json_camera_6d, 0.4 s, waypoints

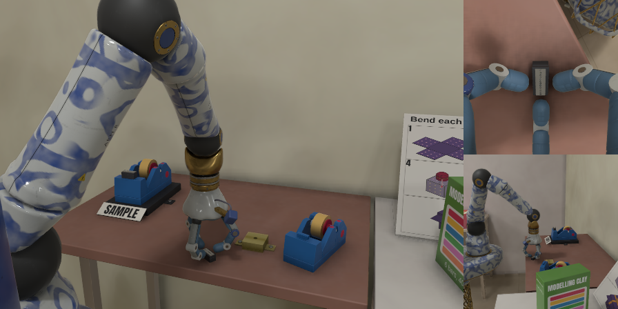R -53 207 836, 0 96 28, -99 4 -11, 28, tips 0 -22 132, 19 11 132, -19 11 132. Base. Camera 449, 0 -96 -29
{"arm": {"position": [-0.053, 0.207, 0.836], "rotation": [0.114, 0.281, -0.953, -0.994, 0.037, -0.108], "gripper": 0.028, "thumb": [0.000, -0.022, 0.132], "index": [0.019, 0.011, 0.132], "middle": [-0.019, 0.011, 0.132]}, "base": [0.000, 0.000, 0.000]}

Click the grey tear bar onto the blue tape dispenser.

{"arm": {"position": [-0.053, 0.217, 0.838], "rotation": [0.120, 0.284, -0.951, -0.993, 0.039, -0.113], "gripper": 0.027, "thumb": [0.000, -0.022, 0.132], "index": [0.019, 0.011, 0.132], "middle": [-0.019, 0.011, 0.132]}, "base": [0.000, 0.000, 0.000]}
